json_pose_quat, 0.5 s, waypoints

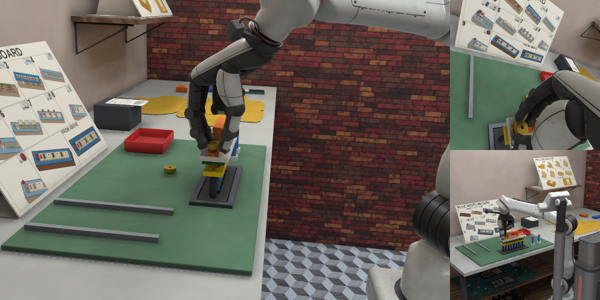R 542 102 132, 0 0 -100, 81 -59 -1, 22, tips 22 44 176, 33 87 178, 9 88 178, -14 57 94, -30 56 85. Base. Camera 439 895 368, 10 -95 -30, -99 -12 4
{"arm": {"position": [0.542, 0.102, 0.132], "rotation": [0.002, -0.892, -0.452, 0.001], "gripper": 0.022, "thumb": [0.022, 0.044, 0.176], "index": [0.033, 0.087, 0.178], "middle": [0.009, 0.088, 0.178], "ring": [-0.014, 0.057, 0.094], "little": [-0.030, 0.056, 0.085]}, "base": [0.000, 0.000, 0.000]}

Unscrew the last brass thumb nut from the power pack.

{"arm": {"position": [0.541, 0.102, 0.132], "rotation": [0.002, -0.765, -0.644, 0.004], "gripper": 0.005, "thumb": [0.022, 0.058, 0.173], "index": [0.032, 0.080, 0.176], "middle": [0.009, 0.083, 0.175], "ring": [-0.014, 0.057, 0.088], "little": [-0.029, 0.057, 0.080]}}
